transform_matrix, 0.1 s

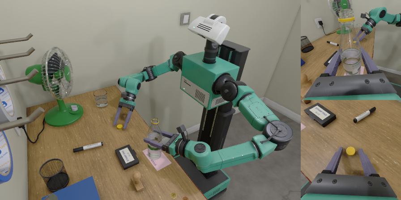R 536 -83 18, 58 41 -71, 58 -82 0, 52. L 474 149 110, 39 -90 -21, -92 -40 0, 57. Camera 759 661 701, -40 -72 -57, -88 48 0
right matrix: 0.575 0.579 0.579 0.536 0.412 -0.816 0.406 -0.083 0.707 0.005 -0.707 0.018; gripper: 0.052
left matrix: 0.082 -0.919 0.387 0.474 -0.196 -0.395 -0.897 0.149 0.977 -0.002 -0.213 0.110; gripper: 0.057

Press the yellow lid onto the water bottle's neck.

right matrix: 0.574 0.578 0.580 0.536 0.411 -0.816 0.406 -0.083 0.708 0.005 -0.706 0.018
left matrix: 0.082 -0.918 0.387 0.473 -0.196 -0.396 -0.897 0.149 0.977 -0.003 -0.213 0.111; gripper: 0.052
